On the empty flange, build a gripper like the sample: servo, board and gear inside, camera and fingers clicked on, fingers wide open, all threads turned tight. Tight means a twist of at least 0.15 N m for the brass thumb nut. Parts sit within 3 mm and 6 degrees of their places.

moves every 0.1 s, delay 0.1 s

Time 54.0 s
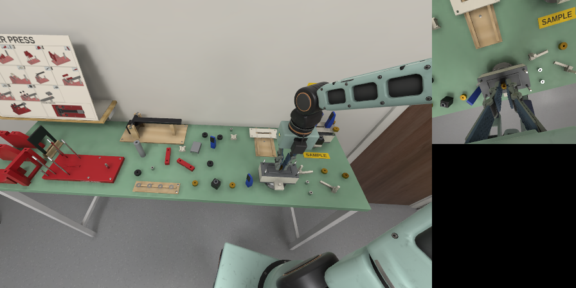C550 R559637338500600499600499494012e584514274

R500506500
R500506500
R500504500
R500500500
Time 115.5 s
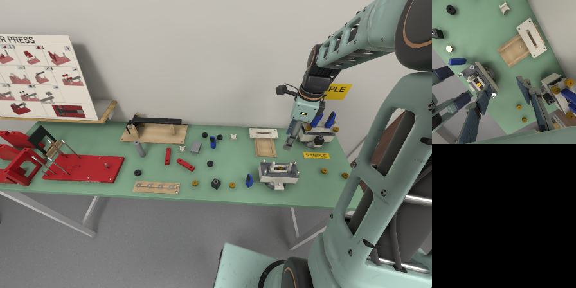C550 R566623364500600501533499594065e550510289

R487505555502487500500
R488506554502488500500
R488511551502488500500
R489518548502489500500
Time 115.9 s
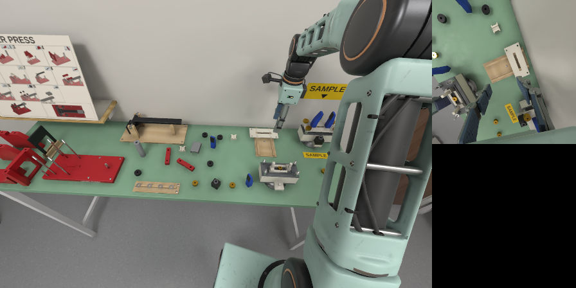C550 R560626387500600502515498599065e550522306

R492529536502492499500
R496535523502495499500
R498533511501497500500
R499527504
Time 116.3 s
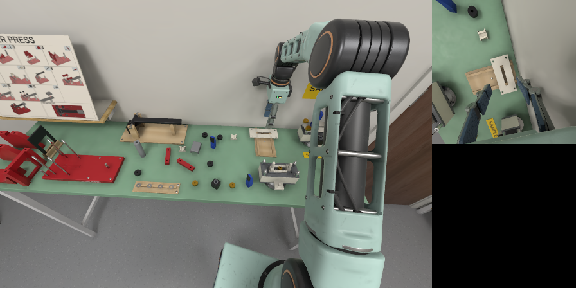C551 R558639399501600502505498600065e550534317

R500516500
hold
hold
hold
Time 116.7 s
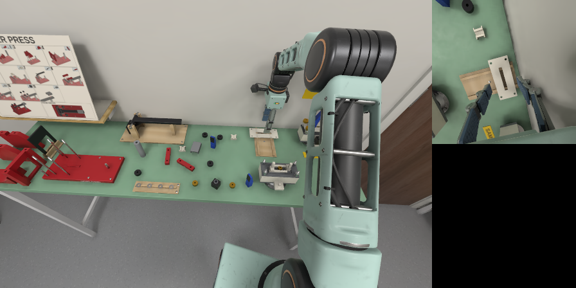C550 R558643399501600503505497600065e550535319

R500508500
R500516500501500500500
R500521500
R500521500
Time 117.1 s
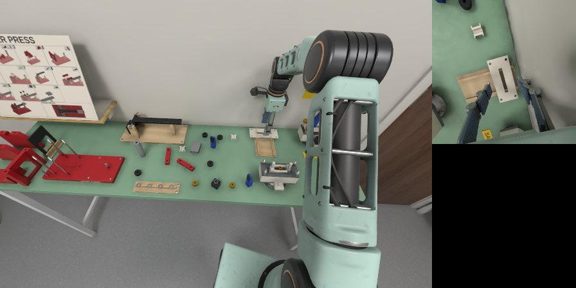C550 R558649399501600504505496600065e550537320

R500520499
R500516499
R501508500
R500503500
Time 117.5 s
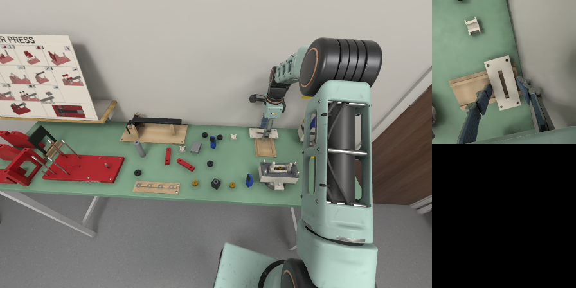C550 R558656399501600504505496600065e550540322

hold
R500500500
R500500500500500500482
hold
R500500500
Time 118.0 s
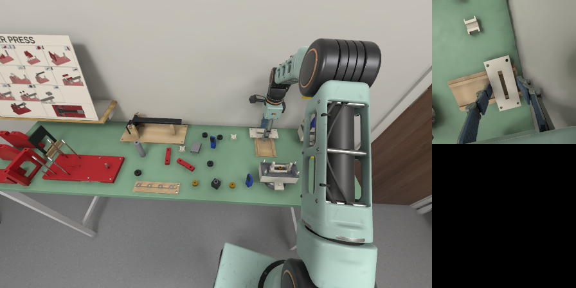C550 R558656399501600504505496600059e550540322

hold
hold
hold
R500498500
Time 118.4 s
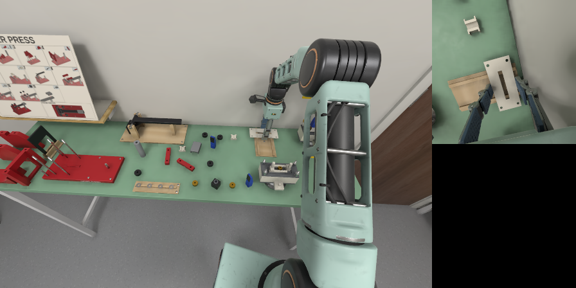C550 R558656399501600504505496600056e550540322

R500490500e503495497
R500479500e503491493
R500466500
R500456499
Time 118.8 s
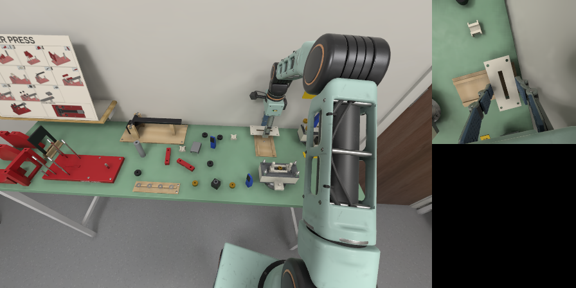C551 R558647399501600504505496600057e551536319

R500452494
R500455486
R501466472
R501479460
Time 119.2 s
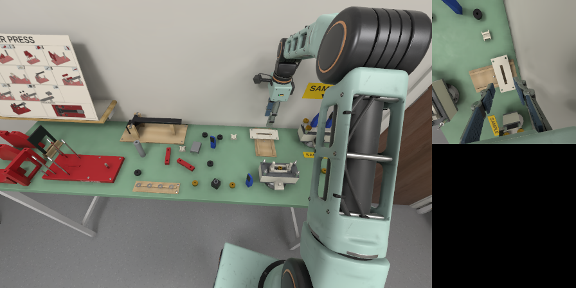C551 R558628392501600505505495600047e550524309

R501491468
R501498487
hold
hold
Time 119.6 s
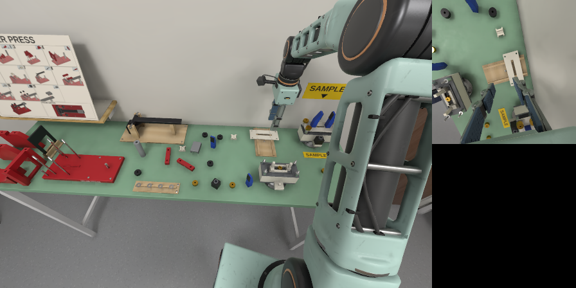C551 R558626384500600504505496600047e550518302

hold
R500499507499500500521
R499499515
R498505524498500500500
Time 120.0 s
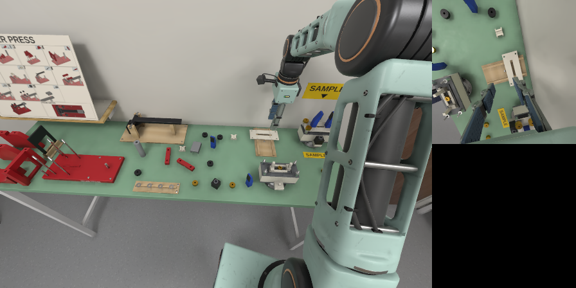C550 R558626387500600503505497600054e550521305

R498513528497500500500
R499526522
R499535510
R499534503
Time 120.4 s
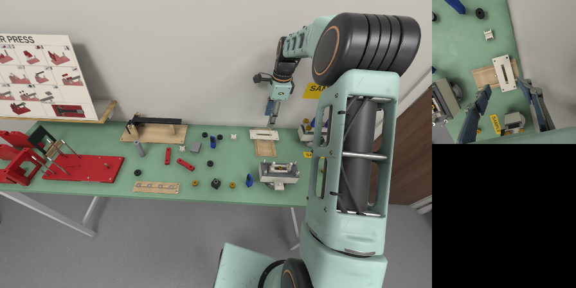C551 R558636396500600500505500600068e550531316

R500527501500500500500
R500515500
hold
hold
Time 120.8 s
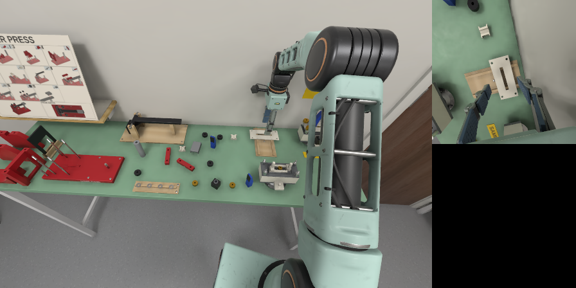C551 R557643396500600499505501600068e550534318

hold
R501508501
R501515501
R501521500
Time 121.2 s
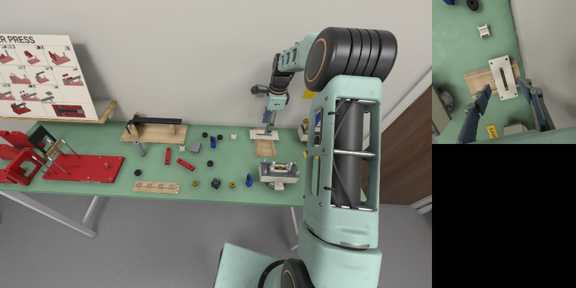C550 R558646396500600500505500600068e550536319

R500522500501500500500
R500520500
R500516500
R500509500
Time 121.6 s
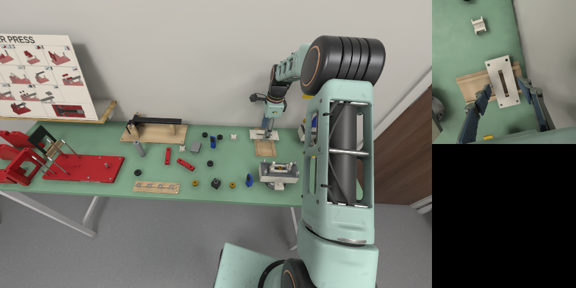C550 R558655396500600500505500600068e550539322

hold
hold
hold
R500500500500500500479
hold
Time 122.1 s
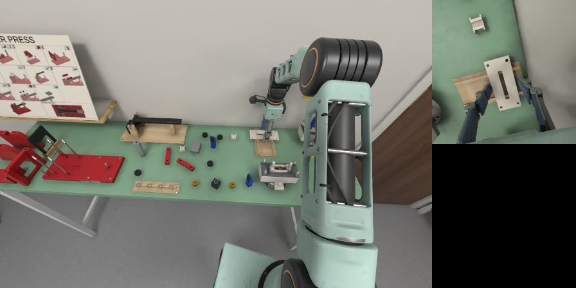C550 R558656396500600500505499600068e550539322

hold
hold
hold
hold
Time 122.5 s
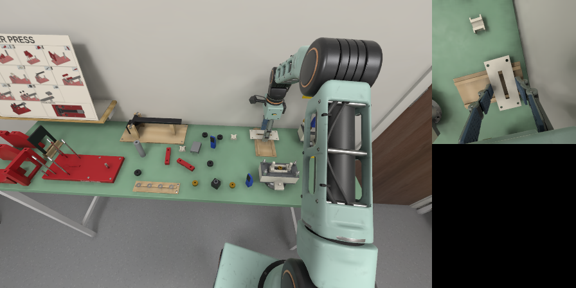C550 R558656396500600500505499600057e550539322

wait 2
R500498500
R500490500
R500479500
R500464500
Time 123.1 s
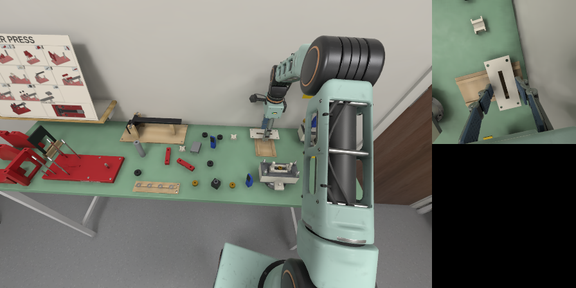C551 R558651396500600501505499600057e550537320

R500453499
R500448498
R500450493
R501459482
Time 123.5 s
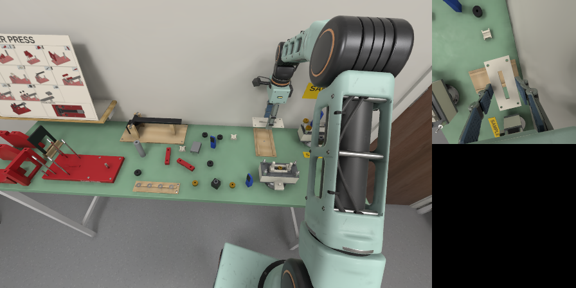C550 R558632395500600501505499600057e549530315

R501470469
R501485457
R501496450
R502503448
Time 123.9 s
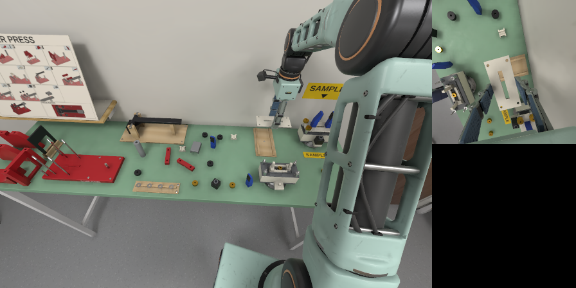C550 R558622380500600501506499600057e548518302

R502505448
R501505448
R501505449
R501505450
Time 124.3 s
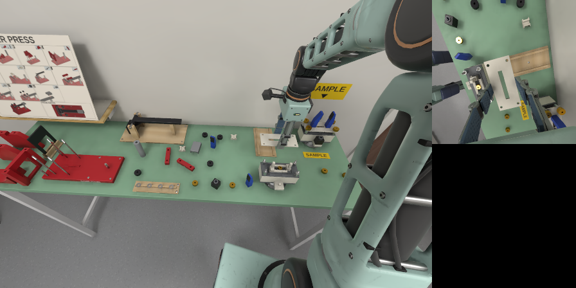C550 R559624354500600502505498600057e547506281

R501505454
R501505467
R501506480
R501504491
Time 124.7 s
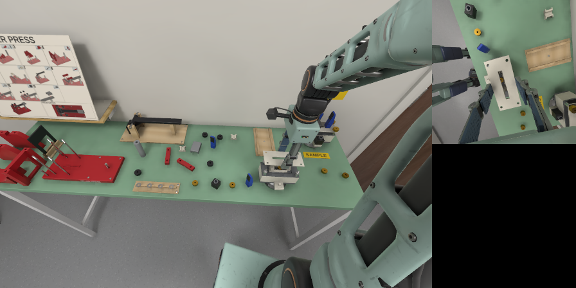C550 R559627339500600501505499600057e546502271

hold
hold
hold
R499501500
R499503500
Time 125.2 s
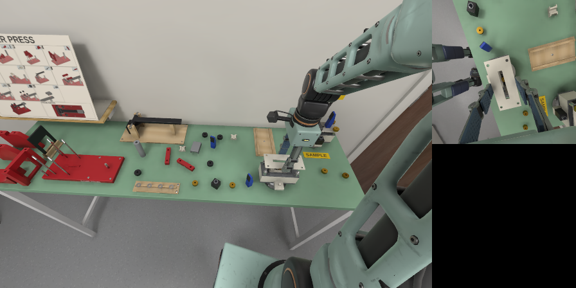C550 R560627338500600500506500600057e546502271

R500505501
R500506501
R500506500
R500506499
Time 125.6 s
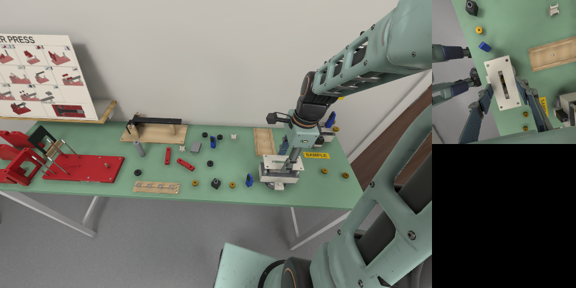C551 R559629339500600500505500600057e546503273

R500506500
R500506500
R500505499
R500505500
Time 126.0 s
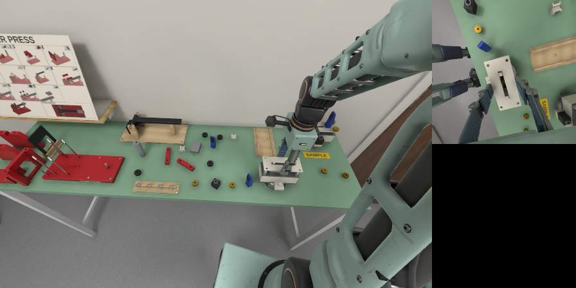C551 R559632338500600500506500600057e547503275

R500505500
R500506500
R500506500
R500505500
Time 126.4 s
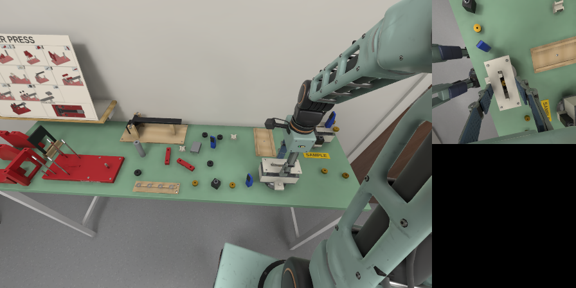C550 R559634338500600500505500600057e547504276

R500505500
R500504500
R500500500
hold
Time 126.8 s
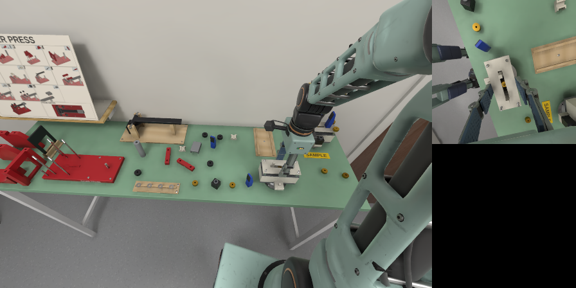C550 R559636339500600500505500600057e547504277

hold
hold
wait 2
R500500500500500500510
R500500500500500500509
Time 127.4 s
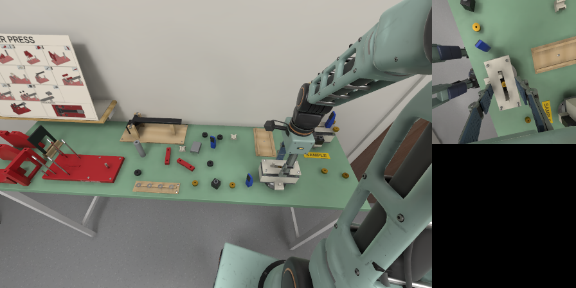C550 R559636339500600500505499600057e547504277

hold
hold
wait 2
R500499500
R500494500e500494501
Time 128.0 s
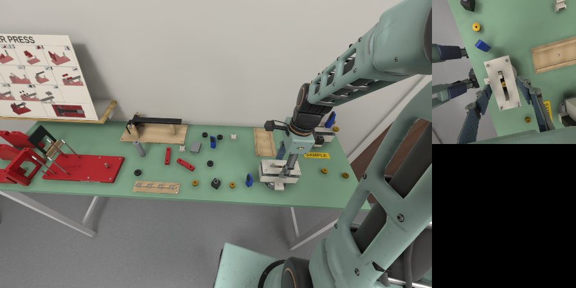C550 R559636338500600500505500600066e547504277

R500485500e500485501
R500478500e500479500
R500475500e500478499
R500476500e500479499
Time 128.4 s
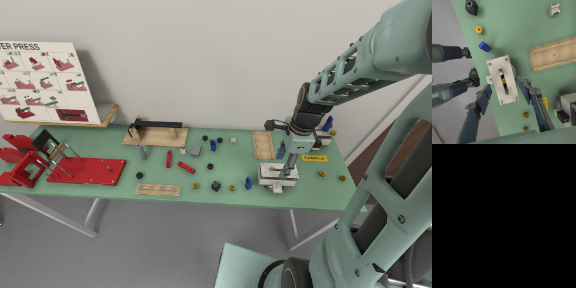C550 R559635338500600500505500600066e547505277

R500480500e500480501
R500487500e501484504
R500496500
hold
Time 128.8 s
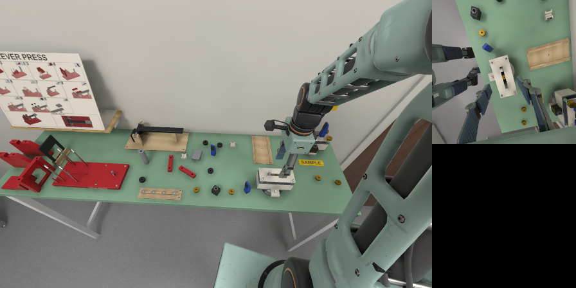C550 R559636339500600501505499600066e547504277

hold
hold
hold
R497498500500495500500
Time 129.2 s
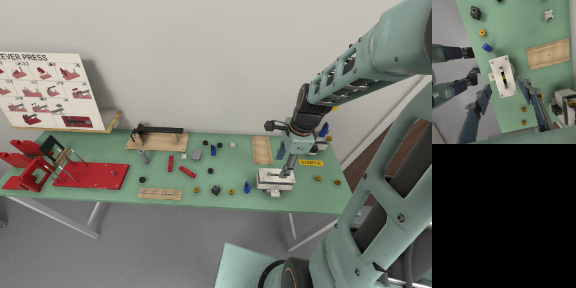C550 R559636339500600500505499600066e547504277

R493497499500487500500
R486500497500473500500
R480503496500461500500
R476504496499454499500
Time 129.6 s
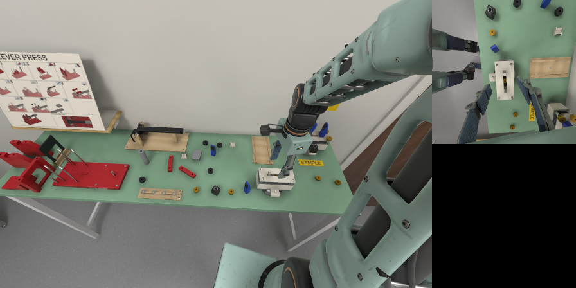C550 R554636337500600501468500595066e547504276

R475503496500450499500
R474504496500449500500
R474504495500449501500
R474504496499448500500
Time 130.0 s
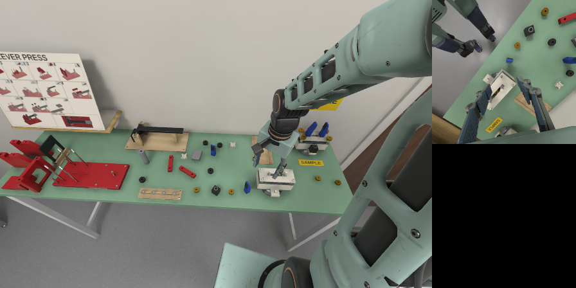C550 R543637336501600501411500546066e546504275

R474504496499448500500
R474504495500449500500
R475504495500449501500
R474504495500448501500
